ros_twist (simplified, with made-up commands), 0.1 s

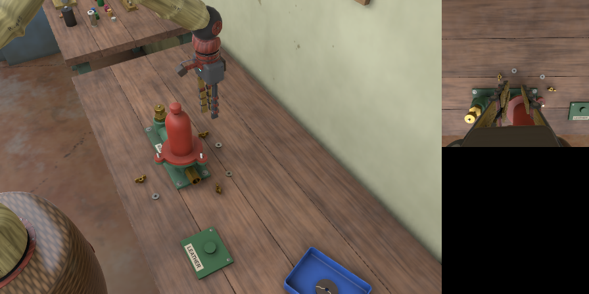R 696 16 176, -1 0 -100, -31 -95 0, 29. Camera 100 -603 902, 49 48 -72, 67 -74 -3

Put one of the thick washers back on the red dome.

twist: {linear: {x: 0.033, y: -0.002, z: -0.228}, angular: {x: 0.01, y: 0.00, z: 0.08}}
gripper: {position: 0.029}
